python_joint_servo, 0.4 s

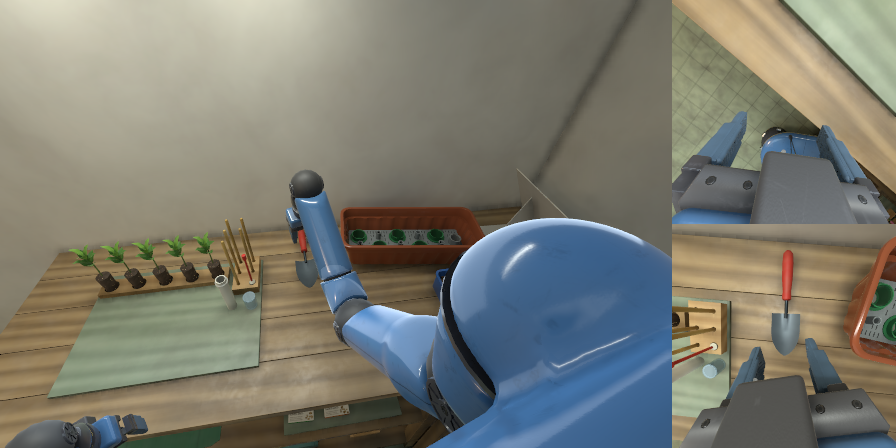R joints 14 32 95 0 -111 0, 624 -357 185, 27 -7 -96, -26 -97 0, 55. L joints 1 0 121 0 -106 -1, 466 219 77, 26 0 -97, 0 -100 0, 94. Torso joints 661. Base. Camera 95 -52 793, 57 -46 -68, -62 -78 0
right.servo_j([0.252, 0.563, 1.653, -0.005, -1.937, 0.005])
right.gripper.move(0.055)
left.servo_j([0.009, -0.003, 2.110, 0.001, -1.846, -0.011])
left.gripper.move(0.094)
torso.move(0.661)
base.move(0.000, 0.000, 0.000)

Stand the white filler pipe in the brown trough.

right.servo_j([0.068, 0.549, 1.689, -0.007, -1.938, 0.024])
